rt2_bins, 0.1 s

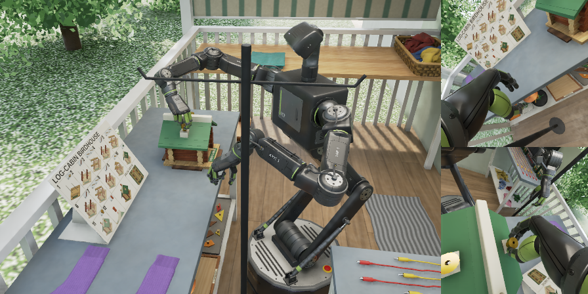R 487 -229 200, -2 -1 -100, -25 97 0, 19, tips 15 30 124, 25 64 126, 6 65 125, -10 41 57, -22 41 52. L 463 132 131, 3 3 -100, -84 55 -1, 37, tips 15 -21 124, 24 -73 125, 7 -73 125, -10 -40 66, -21 -39 60. Base. Camera 881 1113 942, -33 -78 -53, -92 40 -3

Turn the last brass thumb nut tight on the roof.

0 127 129 128 129 127 86 245 128 128 128 128 128 128 128 128 128 128 128 128 128 128 128 128 128 128 128 128 128 157 128 128 128 128 128 128 128 128 128 128 128 128 128 128 128 128 128 128
